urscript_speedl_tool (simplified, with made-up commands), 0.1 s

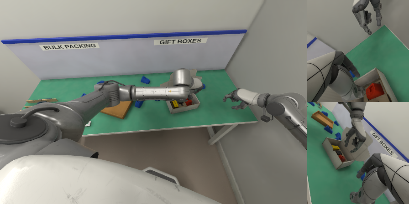R 423 558 394, -5 96 26, -65 -23 72, 25, tips 14 22 134, 16 80 135, 7 47 80, -11 43 71. L 236 576 481, 1 98 20, -91 9 -40, 17, tips 15 -28 134, 17 -75 135, 7 -47 80, -11 -44 71. Base. Head 20 54. Camera 699, 0 81 59, 100 0 0

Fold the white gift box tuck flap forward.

right: speedl(in_tool([-0.062, 0.224, 0.044, -0.27, 0.05, 0.48]), a=5)
right: rq_move(193)
right: set_thumb([0.000, 0.000, 0.000])
right: set_index([0.000, 0.000, 0.000])
right: set_middle([0.000, 0.000, 0.000])
right: set_ring([0.000, 0.000, 0.000])
left: speedl(in_tool([-0.024, 0.018, -0.112, -0.20, 0.06, -0.62]), a=5)
left: rq_move(228)
left: set_thumb([0.005, -0.017, 0.000])
left: set_index([0.001, 0.019, 0.000])
left: set_middle([0.000, 0.000, 0.000])
left: set_ring([0.000, 0.000, 0.000])
set_base([0.000, 0.000, 0.00])
set_head([0.00, 0.00])
